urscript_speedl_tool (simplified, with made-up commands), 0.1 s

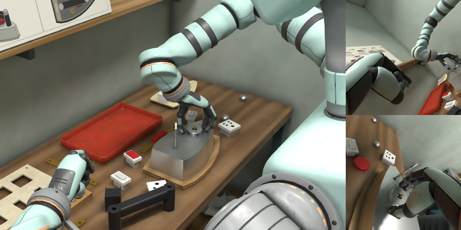R 66 573 964, 0 100 0, 96 0 28, 46, tips 13 11 104, 20 69 105, 6 69 105. L -134 484 664, 18 53 83, -12 85 -51, 0, tips 18 -37 67, 15 -39 104, 5 -37 62. Base. Camera 650, 1 49 87, 100 -3 0

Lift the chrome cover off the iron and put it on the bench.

right: speedl(in_tool([0.000, 0.000, 0.000, 0.00, 0.00, 0.00]), a=5)
right: rq_move(125)
right: set_thumb([0.000, 0.052, 0.000])
right: set_index([0.001, -0.043, -0.001])
right: set_middle([-0.004, -0.050, 0.000])
left: speedl(in_tool([0.000, 0.000, 0.000, 0.00, 0.00, 0.00]), a=5)
left: rq_move(255)
left: set_thumb([0.000, 0.000, 0.000])
left: set_index([0.000, 0.000, 0.000])
left: set_middle([0.000, 0.000, 0.000])
set_base([0.000, 0.000, 0.00])
